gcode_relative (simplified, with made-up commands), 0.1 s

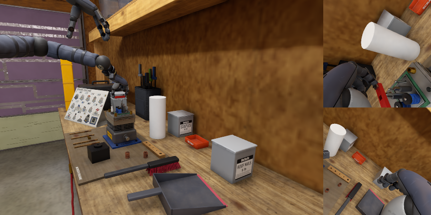R 436 73 573, 0 0 -100, 100 0 0, 96, tips 15 -12 123, 21 106 124, 4 106 125, -13 107 122, -28 104 102. L 653 400 300, -1 42 -91, -100 0 1, 37, tips 15 -11 124, 15 -81 126, 6 -45 62, -10 -43 56, -22 -42 51. Base. Camera 290 -642 482, 52 82 -23, 85 -53 1

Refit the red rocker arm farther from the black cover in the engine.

T2 G91 G1 X5.6 Y-0.3 Z-8.9 A0.0 B0.0 C0.0 S22.2
